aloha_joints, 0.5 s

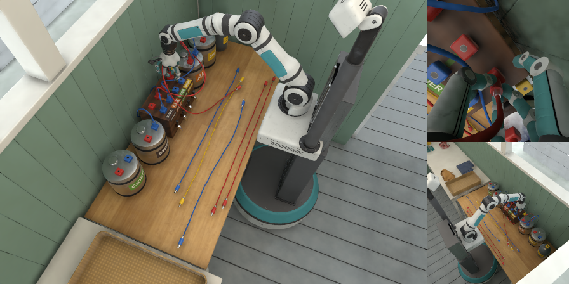R joints 1 40 78 2 56 90, 716 -5 211, 10 2 -99, -3 -100 -2, 9, tips 0 -17 145, 47 -15 151, 6 8 146, -6 8 145, -43 -14 150. Torso joints 667. Base. Camera 65 958 1395, 20 -47 -86, -92 -38 0
[0.016, 0.701, 1.368, 0.027, 0.972, 1.573, 0.06, 0.000, -0.017, 0.145, 0.047, -0.015, 0.151, 0.006, 0.008, 0.146, -0.006, 0.008, 0.145, -0.043, -0.014, 0.150, 0.667, 0.000, 0.000, 0.000]

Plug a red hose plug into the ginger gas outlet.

[0.016, 0.707, 1.369, 0.027, 0.976, 1.574, 0.15, 0.000, 0.015, 0.119, 0.038, -0.013, 0.148, -0.013, -0.018, 0.120, 0.012, -0.017, 0.120, -0.037, -0.012, 0.147, 0.666, 0.000, 0.000, 0.000]
